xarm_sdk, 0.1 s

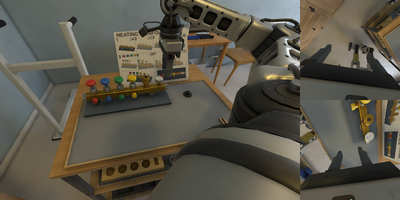R 348 -419 1019, 0 0 -100, 78 -62 1, 48. L 364 275 1073, 0 0 -100, 0 -100 0, 110. Base. Head -47 43. Camera 96 -60 1270, 50 -53 -69, -73 -69 0
right.set_servo_cartesian([348.2, -418.9, 1019.2, 179.7, 0.0, 51.4])
right.set_gripper_position(375)
left.set_servo_cartesian([364.0, 275.3, 1073.0, 180.0, 0.0, 0.0])
left.set_gripper_position(850)
base.move(0.0, 0.0, 0.0)
head.move(-46.7, 43.3)

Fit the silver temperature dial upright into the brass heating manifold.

right.set_servo_cartesian([332.3, -407.9, 1021.2, 180.2, -0.1, 53.9])
left.set_servo_cartesian([364.2, 275.2, 1073.0, 180.0, 0.0, 0.0])
